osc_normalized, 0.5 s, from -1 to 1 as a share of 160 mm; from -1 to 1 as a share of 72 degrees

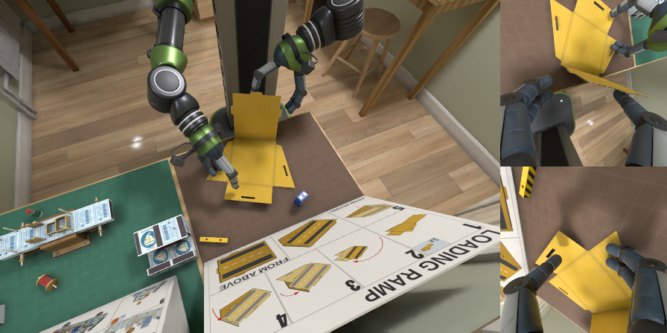R 483 -214 834, 36 20 -91, -79 -45 -41, 65, tips 0 -42 146, 12 40 146, -12 41 146. L 343 -54 910, 32 -45 -83, -19 -89 41, 90, tips 0 54 145, 12 -54 147, -12 -53 146. Base. Camera 733 -212 1372, -43 11 -90, 24 97 0

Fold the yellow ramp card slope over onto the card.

[0.004, -0.002, -0.003, 0.000, 0.000, 0.000, -0.14, 0.000, 0.000, 0.000, 0.000, 0.000, 0.000, 0.000, 0.000, 0.000, 0.562, -0.196, -0.112, 0.078, 0.159, -0.107, -0.44, 0.000, 0.006, 0.003, 0.000, 0.000, 0.000, 0.000, 0.000, 0.000, 0.000, 0.000, 0.000]
